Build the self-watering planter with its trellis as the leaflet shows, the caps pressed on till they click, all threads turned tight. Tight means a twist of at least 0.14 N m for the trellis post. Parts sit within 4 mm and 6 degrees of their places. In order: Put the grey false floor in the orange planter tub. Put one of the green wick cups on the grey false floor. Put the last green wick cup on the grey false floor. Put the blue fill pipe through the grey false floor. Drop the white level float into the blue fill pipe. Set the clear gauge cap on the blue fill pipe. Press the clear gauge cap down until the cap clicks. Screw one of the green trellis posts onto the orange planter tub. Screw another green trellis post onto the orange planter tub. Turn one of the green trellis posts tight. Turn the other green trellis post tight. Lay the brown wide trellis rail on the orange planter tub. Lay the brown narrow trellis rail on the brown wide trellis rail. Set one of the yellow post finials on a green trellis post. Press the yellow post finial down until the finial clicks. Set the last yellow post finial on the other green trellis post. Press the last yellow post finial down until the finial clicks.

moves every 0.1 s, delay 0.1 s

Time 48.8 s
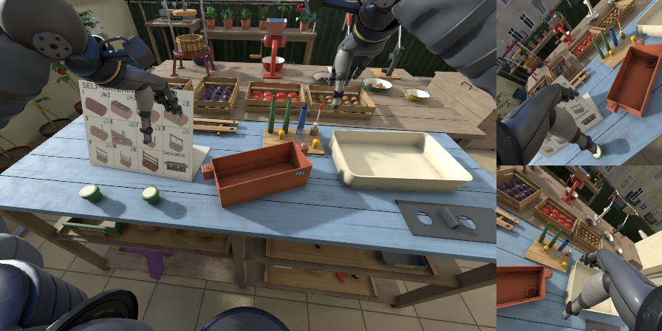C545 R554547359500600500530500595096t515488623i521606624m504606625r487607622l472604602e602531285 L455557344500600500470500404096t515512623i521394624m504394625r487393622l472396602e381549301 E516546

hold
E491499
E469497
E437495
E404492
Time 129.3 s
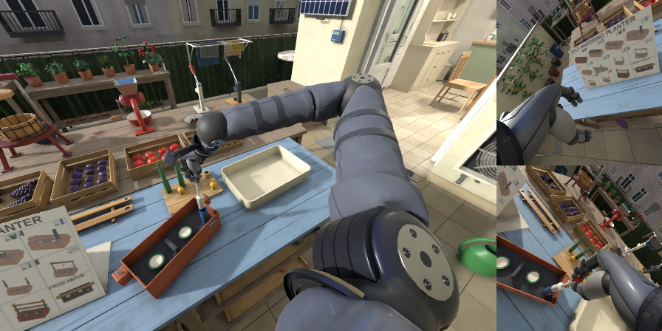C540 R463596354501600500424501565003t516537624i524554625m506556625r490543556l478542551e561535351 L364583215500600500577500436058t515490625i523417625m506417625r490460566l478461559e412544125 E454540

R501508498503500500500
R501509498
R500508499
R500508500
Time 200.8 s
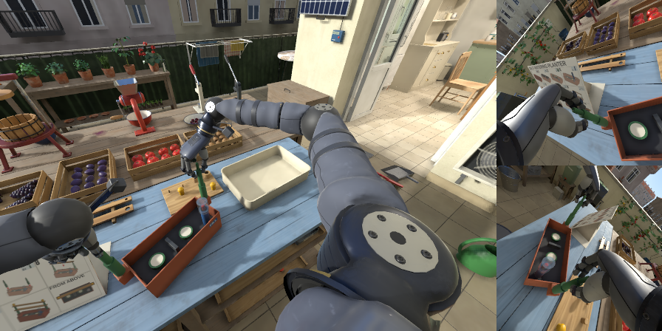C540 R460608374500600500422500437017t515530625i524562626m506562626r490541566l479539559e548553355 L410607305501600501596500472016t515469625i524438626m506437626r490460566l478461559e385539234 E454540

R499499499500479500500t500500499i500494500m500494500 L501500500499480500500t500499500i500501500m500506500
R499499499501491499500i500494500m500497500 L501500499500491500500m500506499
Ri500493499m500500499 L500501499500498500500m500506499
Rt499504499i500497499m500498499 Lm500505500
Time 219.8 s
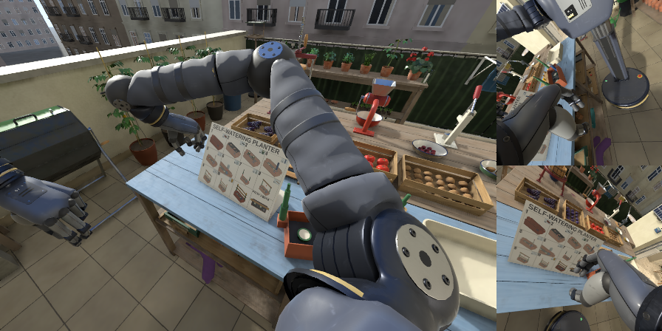C540 R458582372500600500584500554031t515524624i524570625m506570625r490540566l479540560e514521346 L408590305500600500402500521031t516476625i524430626m506430625r490460566l479461559e386546236 E454540

R507500507499499502500t500501500
R515501517497497504500
R525502528495495506500
R532503536494493508500
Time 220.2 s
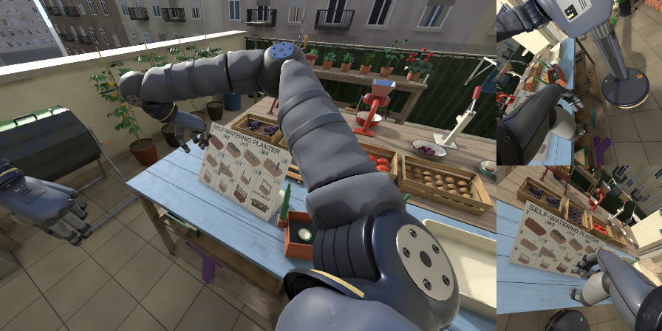C540 R462583377496600497582505557030t515524624i524570625m506570625r490540566l479540560e519522348 L408590305500600500402500521031t516476625i524430626m506430625r490460566l479461559e387546237 E454540

R535503539494493509500e546507508
R535503539494493509500e543507505
R534502539493493508500
R534503539493493508500
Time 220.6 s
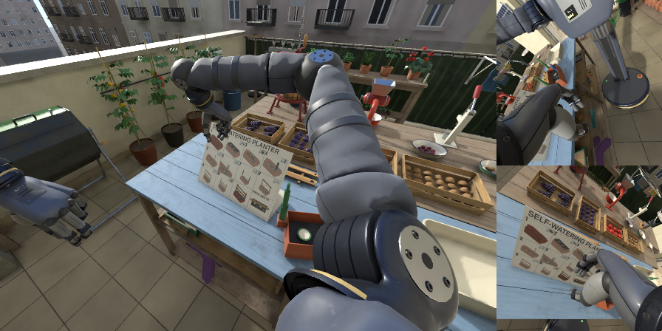C540 R477584393484598486574522564030t515525624i524570625m506570625r490540566l479540560e538525351 L408590305500600500402500521031t516476625i524430626m506430625r490460566l479461559e386546237 E454540

R534504540493492508500
R534504540492492507500
R534505539492493507500e508510502
R532508537493493507500e502509502
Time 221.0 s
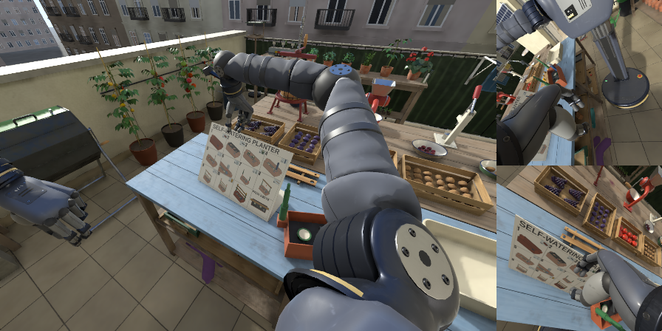C540 R492585410475592471563538568030t515525624i524570625m506570625r490540566l479540560e549532352 L408590305500600500402500521031t516476625i524430626m506430625r490460566l479461559e386546236 E454540

R525511529494494506500
R517514520495496504500
R509514511497497502500
R503512504499498501500
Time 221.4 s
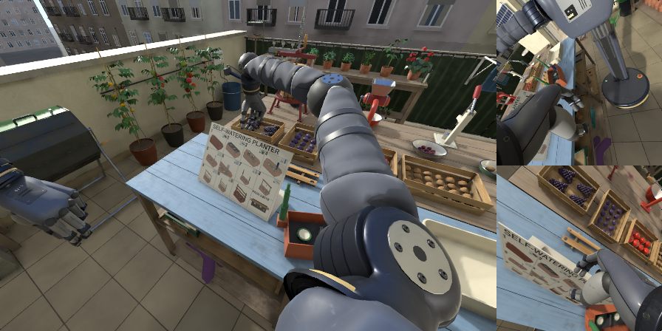C540 R503591421470587461554549568030t515525624i524570625m506570625r490540566l479540560e548536354 L408590305500600500402500521031t516476625i524430626m506430625r490460566l479461559e386546237 E454540

R500507500
R500504499
R499502499500500500500
hold
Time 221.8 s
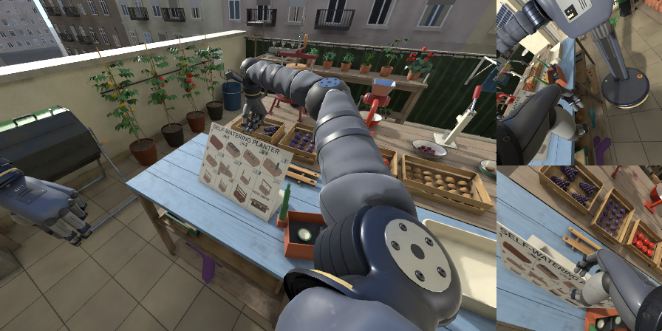C540 R503594421470587460553550569030t515525624i524570625m506570625r490540566l479540560e547538354 L408590305500600500402500521031t516476625i524430626m506430625r490460566l479461559e386546237 E454540

R500500500
hold
R500501499
R499509499
R499518499
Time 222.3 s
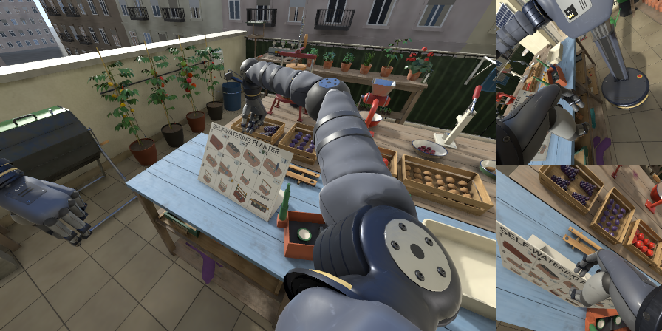C540 R503594421470587460553550569030t515525624i524570625m506570625r490540566l479540560e547539354 L408590305500600500402500521031t516476625i524430626m506430625r490460566l479461559e386546237 E454540

R499521499
R499520499t500504500
R500517500t500505500
R501514499t500505500
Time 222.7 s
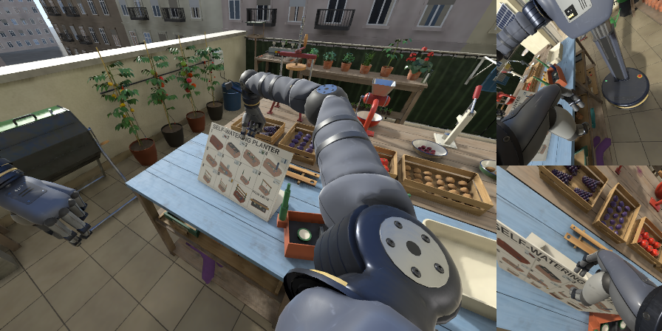C540 R502603421470587460553550569028t515527624i524570625m506570625r490540566l479540560e548542354 L408590305500600500402500521031t516476625i524430626m506430625r490460566l479461559e386546236 E454540

R500508499t500504500
R500503500t500504500
Rt500504500
Rt500504500
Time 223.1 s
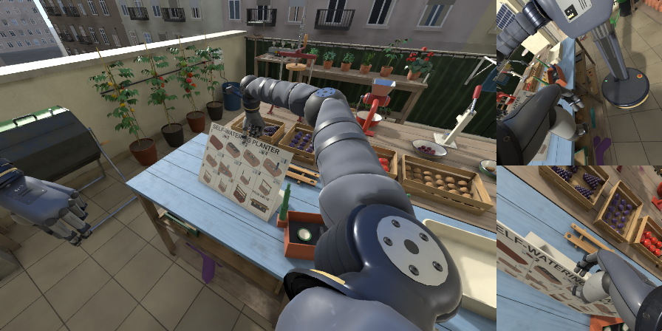C540 R503607421470587460553550569023t515532624i524570625m506570625r490540566l479540560e548544355 L408590305500600500402500521031t516476625i524430626m506430625r490460566l479461559e386546237 E454540

Rt500504500
Rt500504500
Rt500504500
Rt500504500
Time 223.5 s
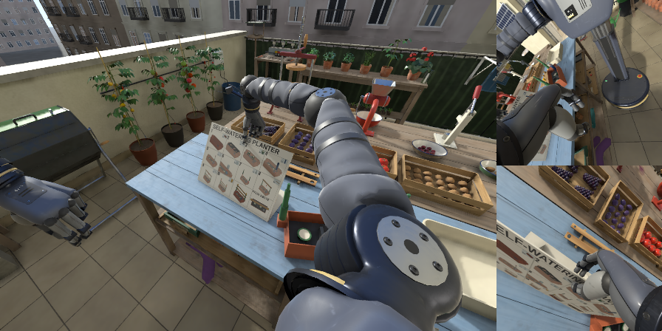C540 R503607421470587460553550569018t515537624i524570625m506570625r490540566l479540560e548544355 L408590305500600500402500521031t516476625i524430626m506430625r490460566l479461559e386546237 E454540

Rt500504500
Rt500501499i500499500m500499500
Rt501505498i500497500m500496499r500500499l500500499
Rt501509496i499495499m500494498r500500497l500500497
Rt501511496i499495499
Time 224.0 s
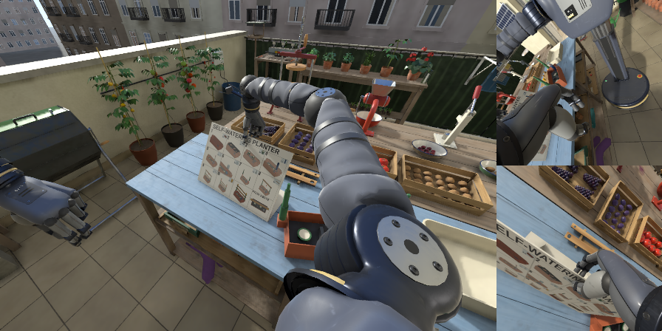C540 R502606421470587460553550569012t515540624i524568625m506567625r490540565l479540559e548544355 L408590305500600500402500521031t516476625i524430626m506430625r490460566l479461559e386546237 E454540

Rt501510497i500496499m500496499r500500497l501500497
Rt501506498m500498500r500500497l501501498
Ri500499500l500500498
Rt500495500i500502500m500502500r500500501l501500500
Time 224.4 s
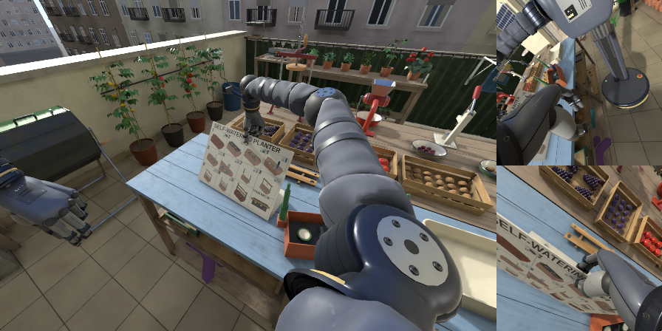C540 R502606421470587460552550569001t516547622i523563624m506563624r490540561l479540555e548544355 L408590305500600500402500521031t516476625i524430626m506430625r490460566l479461559e386546237 E454540

Rt499484502i500505501m500505501r500501503l500500502
Rt499479502i501506501m500506501r500500504l500500503
Rt499483502r499501503l500500503
Rt500491501m500502501r500500502l500500502
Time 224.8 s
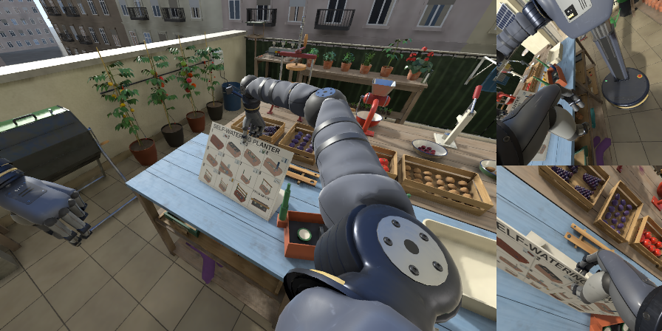C540 R503607421470587460553550569023t515530624i524568625m506568625r490540564l479540558e548544355 L408590305500600500402500521031t516476625i524430626m506430625r490460566l479461559e386546236 E454540

Rl500499501
Rl500499501
hold
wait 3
R500497499
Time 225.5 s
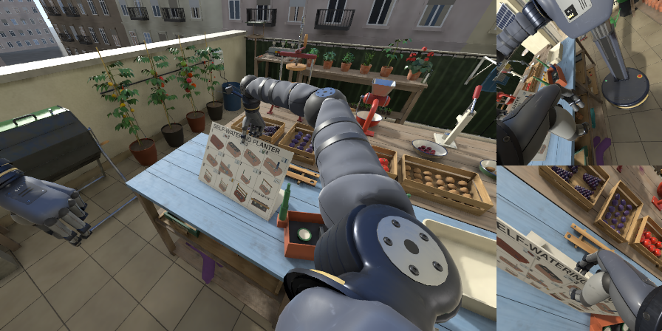C540 R503607421470587460553550569030t515524624i524569625m506569625r491540566l479539560e548544355 L408590305500600500402500521031t516476625i524430626m506430625r490460566l479461559e386546237 E454540

R500490500
R501483501
R501479501e499489498
R501479500
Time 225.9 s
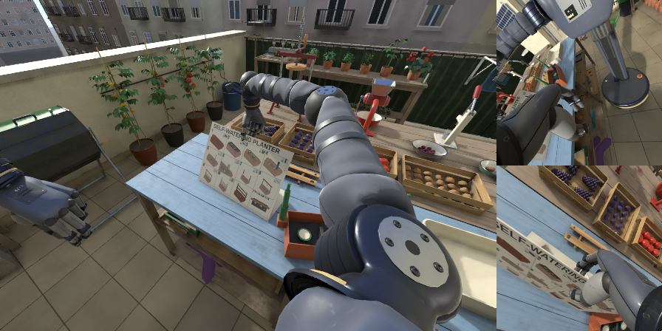C540 R503603421470587460553550569030t515524624i524569625m506569625r491540566l479539560e548542355 L408590305500600500402500521031t516476625i524430626m506430625r490460566l479461559e386546237 E454540

R501481500
R500485500
R500492500
hold
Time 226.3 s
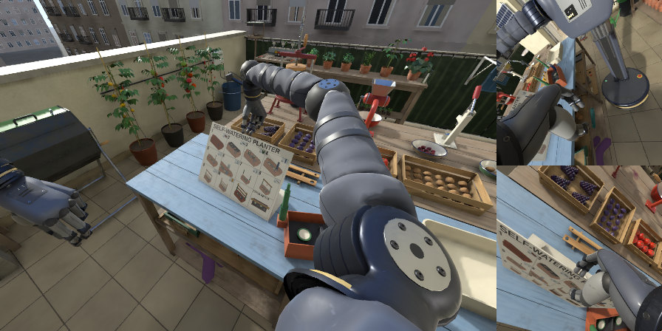C540 R503595421470587460553550569030t515524624i524570625m506569626r491540566l479539560e547539354 L408590305500600500402500521031t516476625i524430626m506430625r490460566l479461559e386546237 E454540

hold
R500510501
R500519501
R500521501
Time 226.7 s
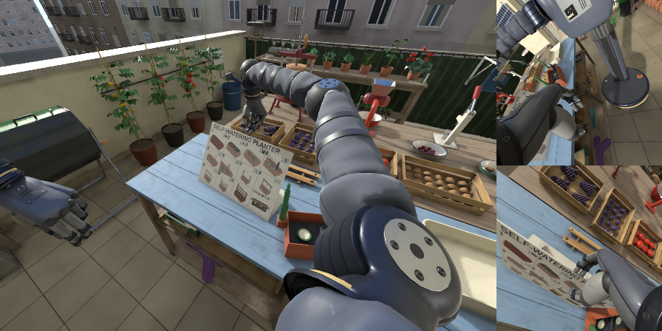C540 R503596422470587460553550569030t515524624i524570625m506569625r491540566l479539560e547539354 L408590305500600500402500521031t516476625i524430626m506430625r490460566l479461559e386546237 E454540

R500522500t500504500i500496500m500499502
R498524498500500500500t500505500m500502504
R497524497t500505500i500495500m501506507
R498519498t500505500i500495500m501510510
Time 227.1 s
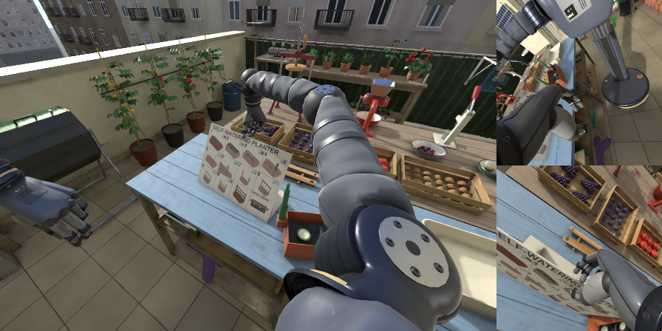C540 R503602423470587461553549569016t515527624i524567625m505550615r491540566l479539560e547543355 L408590305500600500402500521031t516476625i524430626m506430625r490460566l479461559e386546237 E454540

R497514498t500505500i500495500m501513513
Rt500501500i500495500m501514514
Rt500501499i500495500
Rt500501499i499495500m501514514
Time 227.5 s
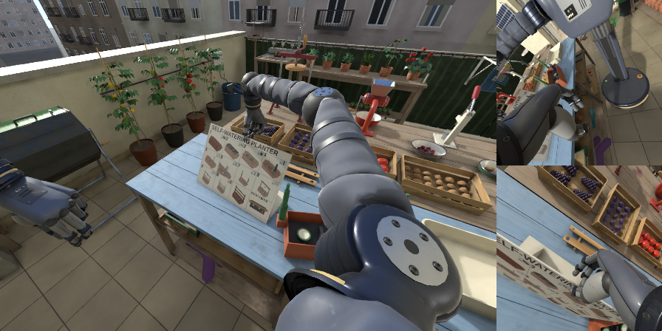C540 R504604423470587461552550569008t515529625i524561625m505542611r491540566l479539560e546544355 L408590305500600500402500521031t516476625i524430626m506430625r490460566l479461559e386546237 E454540

Ri499495500m501514514
Ri500495500
R497510498i500495500m501514514
Ri500496500
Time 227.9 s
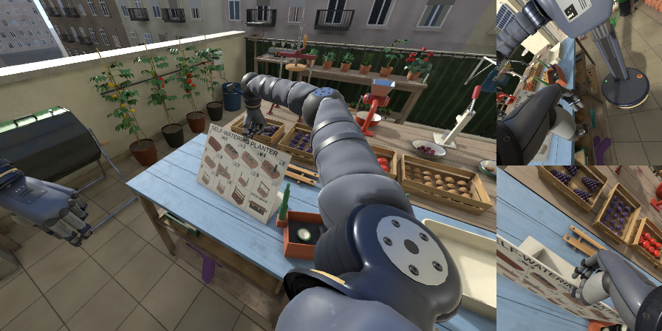C540 R503604423470587461552550569006t515526625i524555626m505539611r491540566l479539560e546544356 L408590305500600500402500521031t516476625i524430626m506430625r490460566l479461559e386546237 E454540

Rm501514514
Rm501514514
Rm501514514
R495510496m502514514
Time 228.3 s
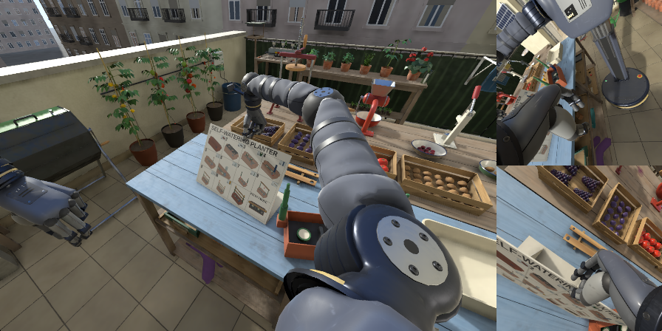C540 R504605423469587460552550569004t515525625i524551626m505537612r491540566l479539560e546544356 L408590305500600500402500521031t516476625i524430626m506430625r490460566l479461559e386546237 E454540

R488510491t500507499i500499499m502518513
R481510487t501513498i499497499m502517513l500500499e501498500
R477511484t501518496i499495498m502516512r500500497l500500497e500497500
R474511482t502520495i499495498m501514511l501500497e499497500
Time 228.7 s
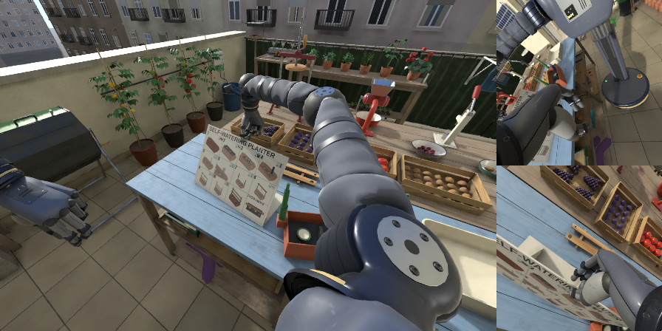C540 R500605421469587460552550569003t515525625i523549625m504537612r491540566l479539559e546543356 L408590305500600500402500521031t516476625i524430626m506430625r490460566l479461559e386546237 E454540

R473512482m501513512r500500497
R473513482500501499500r500500497l501501497
R473514481
R472514481r499500497l500500498
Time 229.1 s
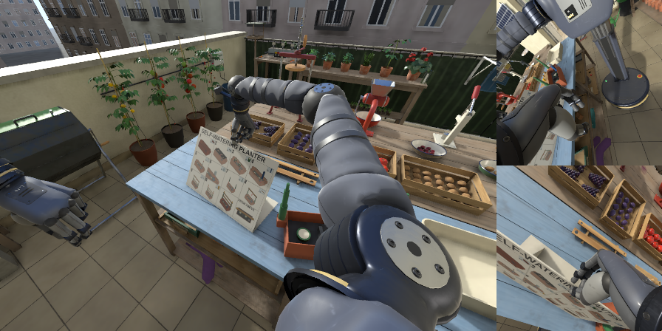C540 R491604414469587461552550569000t515527625i522544623m505538611r491540562l479539556e545541356 L408589305500600500402500521031t516476625i524430626m506430625r490460566l479461559e386546238 E454540

R472515481r499500497l500500498
R473516481
R473516480
R473516480m501513512r500501498l500501499e486499501
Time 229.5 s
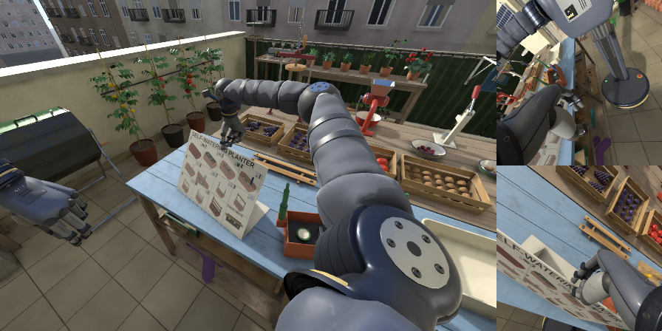C540 R481605408468586461552550569000t515527625i522544623m505538611r490540558l479540553e542541356 L408589305500600500402500521031t516476625i524430626m506430625r490460566l479461559e385546238 E454540

R475517482
R478517485
R485517490r500501499l500501499
R491517494
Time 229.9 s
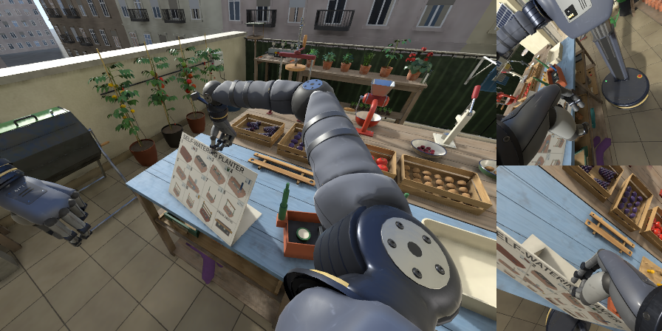C540 R472605402468586461552551569000t515527625i522544623m505538611r490541557l478541552e538540356 L408589305500600500402500521031t516476625i524430626m506430625r490460566l479461559e385546238 E454540

hold
Rr500502499
R497502502500500500500
hold
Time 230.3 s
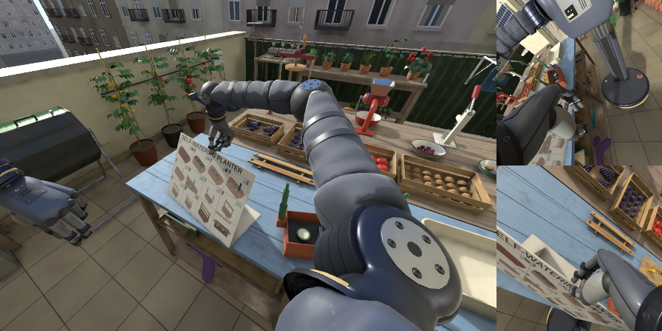C540 R471605401468586461552551569000t515527625i522544623m505538611r490542556l478542551e538539356 L408589305500600500402500521031t516476625i524430626m506430625r490460566l479461559e385546238 E454540

R497506502
hold
hold
R499501502500500500500 B500500500
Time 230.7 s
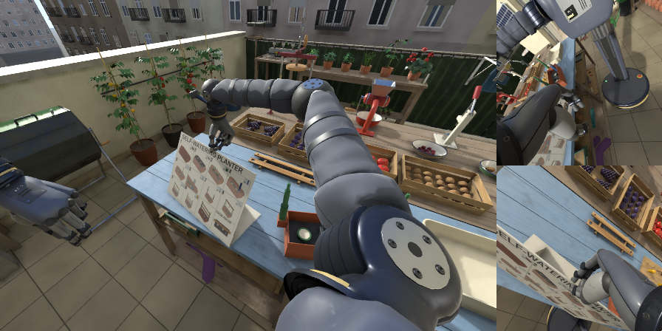C540 R472603401467586460551551569000t515530624i522545623m505540614r490543556l478542551e539539356 L408589305500600500402500521031t516476625i524430626m506430625r490460566l479461559e386546237 E454540

hold
Rt501512497i499498499m501508507 L500501502
R500504501t501512497i498495499m501506506
R500501501500500500500
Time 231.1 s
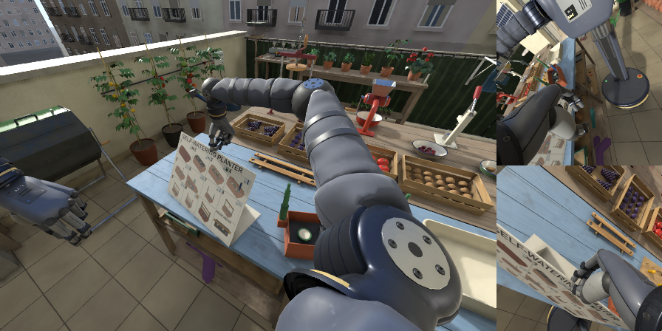C540 R472602401467586460551552569000t516532624i523546624m505542616r490543556l478542551e540539355 L408589305500600500402500521031t516476625i524430626m506430625r490460566l479461559e386546237 E454540

hold
Rt500513497i499494498m500503504 L499501501
hold
Rt500511497i499495498m500502503
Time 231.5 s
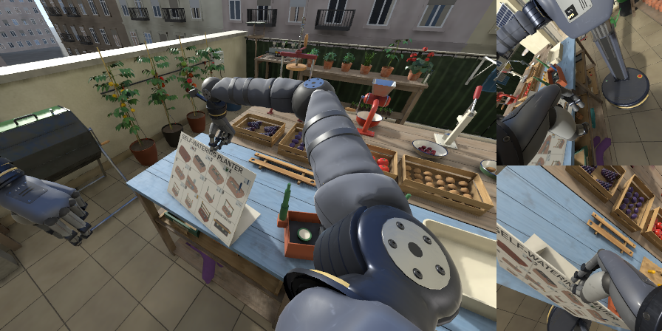C540 R472602401468586460551552569000t516532624i523546624m505542617r490543556l478542551e540539355 L408589305500600500402500521031t516476625i524430626m506430625r490460566l479461559e386546237 E454540

Rt500505499i499498500m500501501
Rt500500499i500501501m500501500
Rt500499499i500503500m500503500
Rt500498500i500504501m500505501
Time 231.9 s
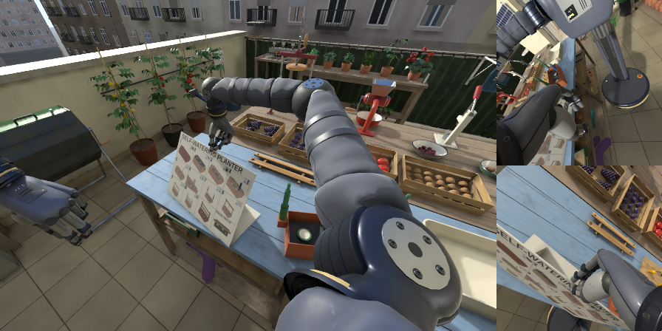C540 R472602401467586460551552569000t515530625i523546624m505541617r490543556l478542551e540539355 L408589305500600500402500521031t516476625i524430626m506430625r490460566l479461559e386546237 E454540

Rt500497500i500505501m500506502
Rt500491500i501517501m501519506r500498504l501498502
Rt500491500i501519501m502527508l501497503
Rt500496500i500515500m501519505r500498507l500498505
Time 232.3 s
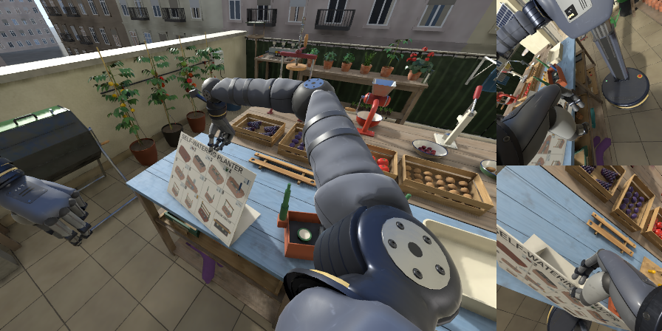C540 R472603401467586460551552569017t515524625i523558625m505555621r490542558l479540552e540539355 L408590305500600500402500521031t516476625i524430626m506430625r490460566l479461559e386546237 E454540

Rt500502500i500507500m500509503
Rm500502501l501499503
Rr500500502l501500502
Rr500500502
Rr500500502l500500501
Rl500500501
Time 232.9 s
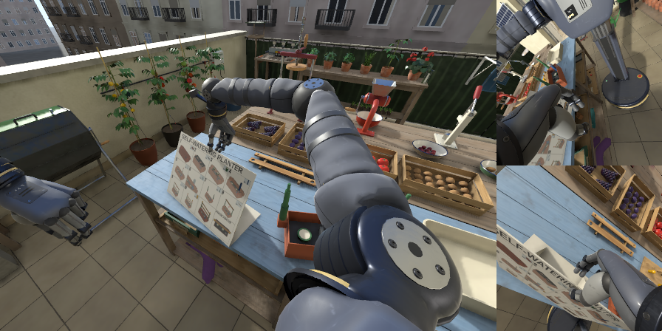C540 R472603401467586460551552569030t515524625i523569626m506569625r490540565l479539558e540539355 L408590305500600500402500521031t516476625i524430626m506430625r490460566l479461559e386546237 E454540

R498501497500501497500l500500501
R497500493t500498500i500503500m500503501
R499484495501500498500t500491500i500509500m500510501l500500501
R504464500502499498500i500509500m500509500
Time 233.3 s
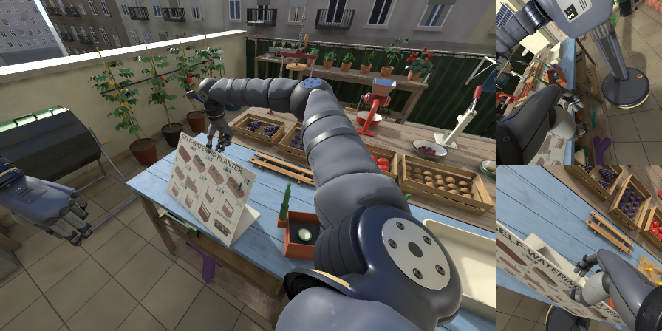C540 R471602399470587460553550568033t515523625i524571626m506571625r490540566l479539559e539539355 L408590305500600500402500521031t516476625i524430626m506430625r490460566l479461559e386546237 E454540

R517470507503499498500
R531490514505499497500
R540510519505499496500e524503499
R541523521505499496500e523506499
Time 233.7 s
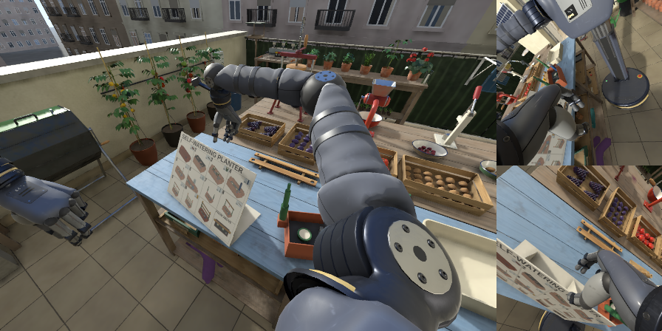C540 R481593404474590465554543572048t515515625i524578626m506578625r490540566l479539559e544535354 L408590305500600500402500521031t516476625i524430626m506430625r490460566l479461559e386546237 E454540

R540530520506499496500e523510499
R539532518507498496500e522511499
R539532518507498496500
R539533518506499496500
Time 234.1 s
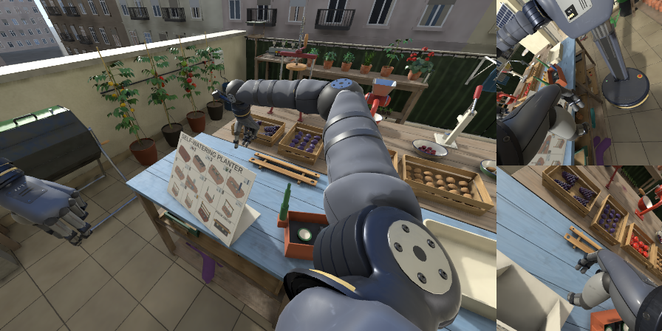C540 R499606412481594473555533577048t515515625i524578626m506578625r490540566l479539559e554539353 L408590305500600500402500521031t516476625i524430626m506430625r490460566l479461559e386546237 E454540

R539534518506499495500
R539534519507499495500e515517498
R538533519507499496500e515518497
R538533518506499496500e511514497
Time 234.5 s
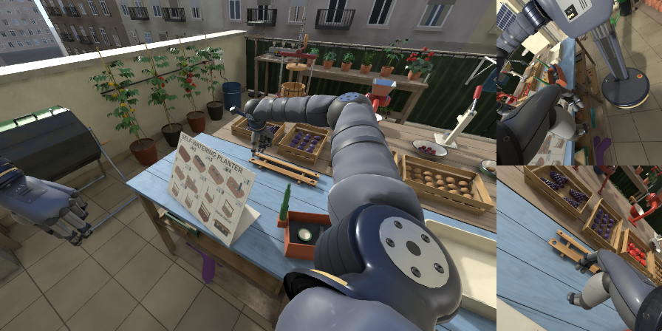C540 R517622421488598482555522580048t515515625i524578626m506578625r490540566l479539559e561546352 L408590305500600500402500521031t516476625i524430626m506430625r490460566l479461559e386546237 E454540

R538533518507499496500
R538533518507499496500
R538534518507499496500e505519498 Le500501500
R537535518507498496500e502518498
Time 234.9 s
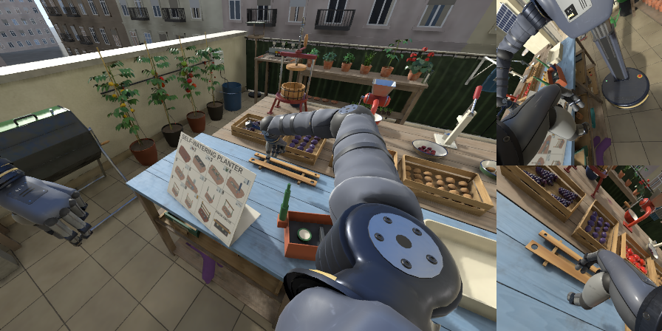C540 R534637429494599491555511583048t515515625i524578626m506578625r490540566l479539560e565552351 L408590305500600500402500521031t516476625i524430626m506430625r490460566l479461559e386546237 E454540

R531533515506499497500
R521530510505499498500
R512524505504499498500
R504517502
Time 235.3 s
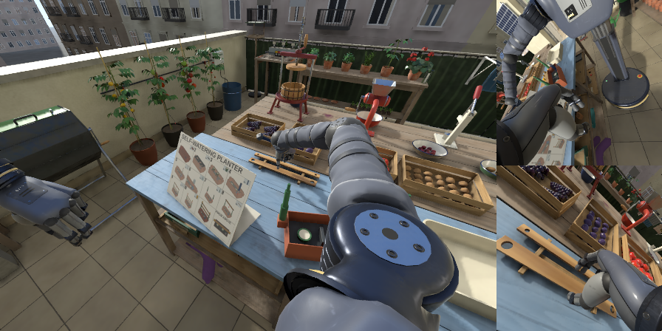C540 R547651435499600498553502585048t515515625i524578626m506578625r490540566l479539560e564560351 L408590305500600500402500521031t516476625i524430626m506430625r490460566l479461559e386546237 E454540

R501510501
R500506500501500500500
hold
hold
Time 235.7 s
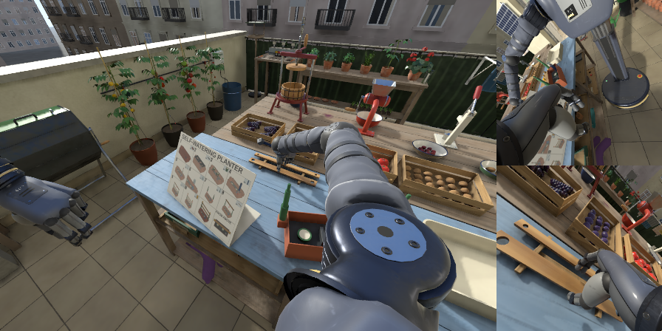C540 R548656435500600500553500585048t515515625i524578626m506578625r490540566l479539560e561563351 L408590305500600500402500521031t516476625i524430626m506430625r490460566l479461559e386546237 E454540

R500500500
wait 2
R499506500500501499500
R498513500t500505500i500497500m500498500
R498515500t500507500i500495500m500495500
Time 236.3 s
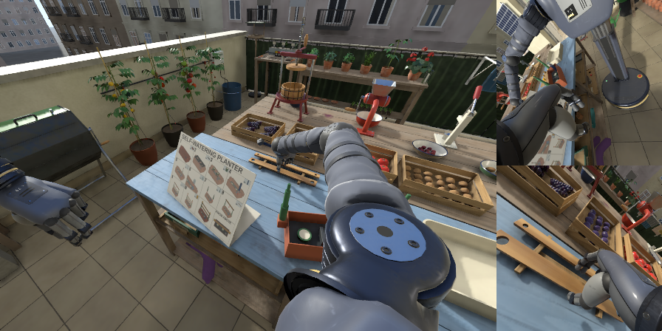C540 R547657435500600500553500585048t515515625i524578626m506578625r490540566l479539560e560564352 L408590305500600500402500521031t516476625i524430626m506430625r490460566l479461559e386546237 E454540

R499514500t500507500i500495500
R500509499t500505500i500494500m500495500
Rt500504500i500494500m500495500
Rt500504500i500494500m500495500
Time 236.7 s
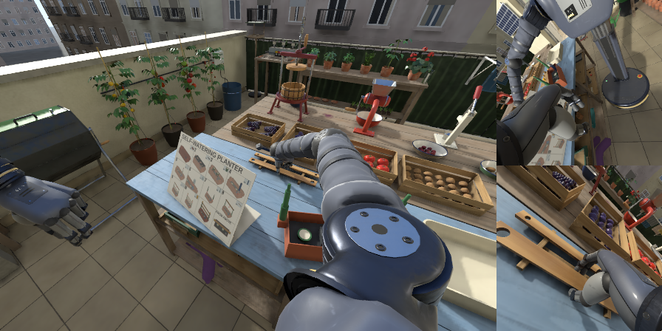C540 R547663435500600500554500584035t515523625i524573626m506573625r490540566l479539560e557568352 L408590305500600500402500521031t516476625i524430626m506430625r490460566l479461559e386546237 E454540

Rt499500500i500499500m500495500
Rt500503499i500498499m500499500
Rt500509498i500496499m500498499r500500499l500501499
Rt501514497i499494499m500497499r500500497l501500497
Rt501515497i499493499m500495498l501501497
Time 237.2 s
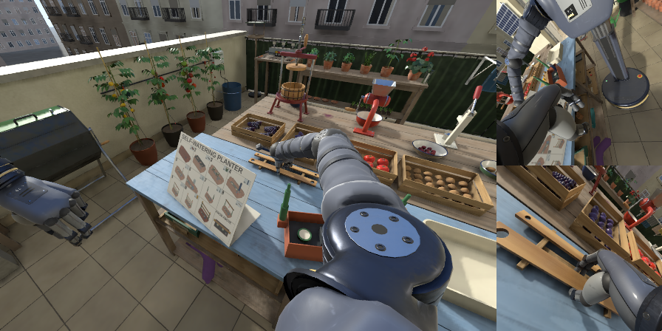C540 R547663435500600500554500584031t515524625i524569625m506570625r490540566l478539559e557568352 L408590305500600500402500521031t516476625i524430626m506430625r490460566l479461559e386546237 E454540

R501499500i499492498m499494498r500500497
R500492500500499500500m499493498r500500497l501501498
R500483500500497500500l500500498
R500475499500491500500m500494498r500500497l500500498
